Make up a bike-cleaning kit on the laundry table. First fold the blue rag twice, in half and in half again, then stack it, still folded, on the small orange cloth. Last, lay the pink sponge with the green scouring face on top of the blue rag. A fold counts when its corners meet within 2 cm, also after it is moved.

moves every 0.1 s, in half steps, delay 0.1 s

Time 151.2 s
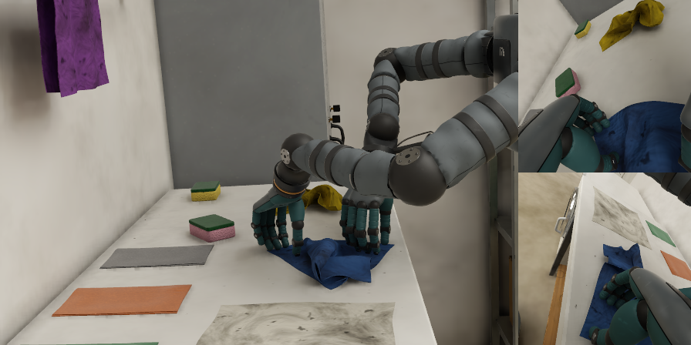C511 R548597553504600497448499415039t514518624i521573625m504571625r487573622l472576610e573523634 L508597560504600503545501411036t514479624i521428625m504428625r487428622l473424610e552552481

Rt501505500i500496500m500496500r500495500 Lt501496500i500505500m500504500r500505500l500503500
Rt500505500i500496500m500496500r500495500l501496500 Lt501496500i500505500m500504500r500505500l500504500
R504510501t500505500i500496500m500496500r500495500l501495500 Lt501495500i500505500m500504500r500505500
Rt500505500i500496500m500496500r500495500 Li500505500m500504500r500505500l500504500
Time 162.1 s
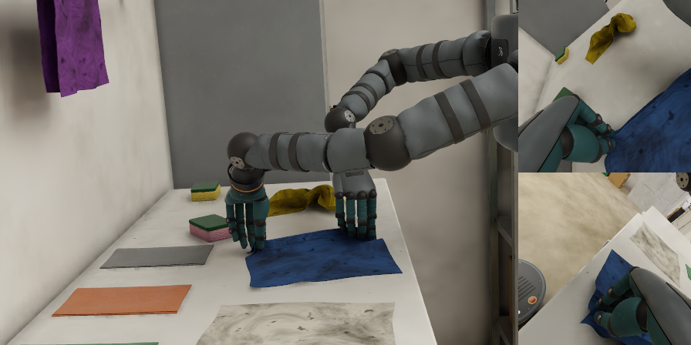C511 R544595565504600501505501400000t515539625i521552626m504549626r487546622l472549609e576524637 L494596562499600503506503400000t516461625i522447626m504453624r487453622l473451609e547543500

hold
hold
R510502498499500502500 L509496495497492500500
R514506499496500502500 L517498495495486503500
R513508500 L514502496497490503500
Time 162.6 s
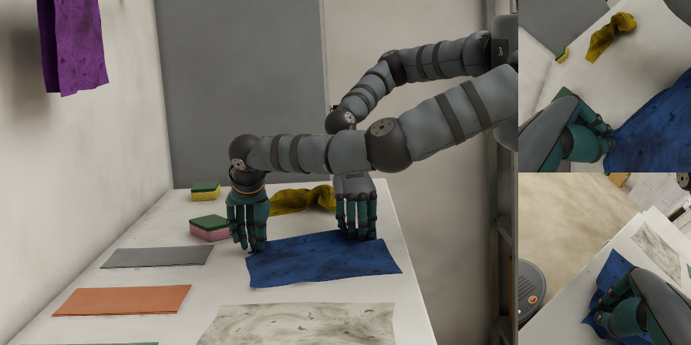C511 R545596565503600500506500400000t515539625i521552626m504549626r487546622l472549609e577524637 L494596562499600501510502400000t516461625i522448626m504453624r487453622l473451609e547545496

R507506498 L508504496
R504504498
hold
R503502500
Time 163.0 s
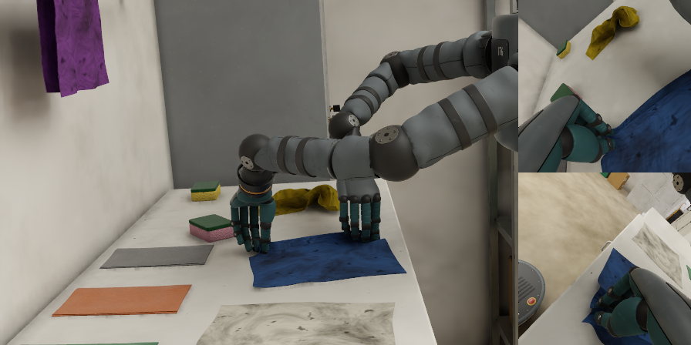C511 R546597565503600499506499400000t515539625i521552626m504549626r487546622l472549609e577525638 L496597562498600501513501401000t516461625i522448626m504453624r487453622l473451609e548546495

hold
Rt502523490i498484493m501493496 Lt501475490i497517493m500503499
R503504500t504536481i497477489m501489494 L503500497t504462480i496524488m501507496
R503506500t506541476i498473487m502488493 L501504498499500502500t505457475i495528486m501508495
R503506503t505531484i500480491m501493495r500503500l500502500 L503504503t503467483i496520491m501504497r500497500l499497500
R503506505t501515495i499492497m500499498r500506500l500504500 L503502505t500484494i497510496m499499500r500496500l499495500
